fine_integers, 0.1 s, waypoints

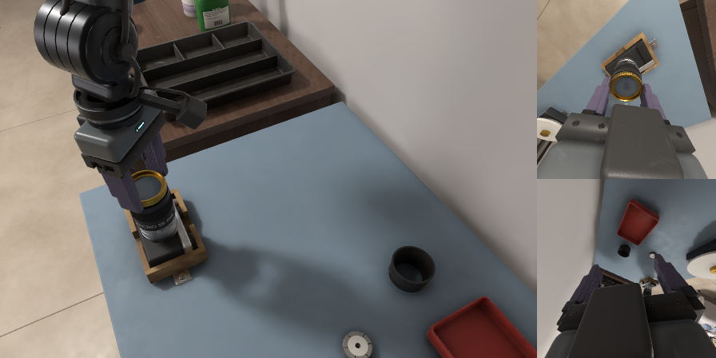R 530 -172 217, 7 53 -85, -78 -50 -37, 94. L 216 268 144, 0 0 -100, 72 69 0, 55. Base. Camera 212 -117 552, 28 59 -76, 89 -45 -1
52955,-17152,21734,-23294,11585,2452,9400,21607,26796,14446,-12370,-28863,-22,5490,0,0,0

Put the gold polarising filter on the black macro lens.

52969,-17148,21830,-23294,11585,2453,9400,21541,26893,14186,-23706,-20630,-14,4521,20,-37,2
